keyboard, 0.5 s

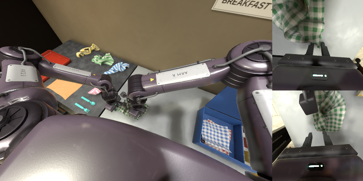R 7 551 179, 0 100 0, 47 0 88, 38. L -150 652 249, 0 100 0, -48 0 -88, 24. Base. Head 20 58. Camera 664, 0 85 53, 100 0 0

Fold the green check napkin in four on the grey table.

L> d1 f1 x9
